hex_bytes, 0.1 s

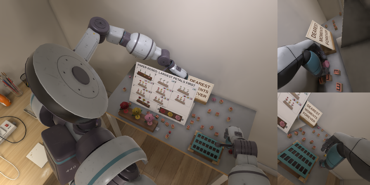R 401 1066 385, 0 100 0, 38 0 93, 38, tips 22 29 153, 34 87 154, 9 88 154. L 201 1157 862, 1 100 0, -97 1 24, 35, tips 21 -30 153, 33 -86 155, 9 -86 155. Base. Camera 1200, -6 82 57, 100 8 0

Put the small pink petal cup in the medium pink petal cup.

800800800800800800AFE8008008008008008008008008008017FE826800800800B36800800800800800800800800800800800800
